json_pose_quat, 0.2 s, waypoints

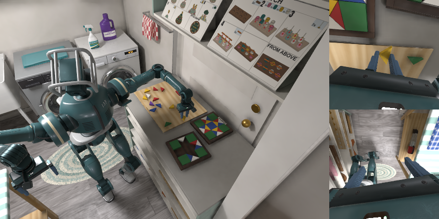R 307 -370 313, 0 0 -100, 0 -100 0, 110. L 354 508 70, -1 0 -100, -40 -92 0, 29. Base. Camera 912 -261 1099, -49 50 -72, 71 70 0
{"right": {"position": [0.307, -0.370, 0.313], "rotation": [0.001, 1.000, 0.000, 0.000], "gripper": 0.110}, "left": {"position": [0.354, 0.508, 0.070], "rotation": [0.000, 0.979, -0.205, -0.006], "gripper": 0.029}, "base": [0.000, 0.000, 0.000]}

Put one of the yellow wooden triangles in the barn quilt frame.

{"left": {"position": [0.397, 0.480, 0.070], "rotation": [0.000, 0.980, -0.199, -0.006], "gripper": 0.027}}
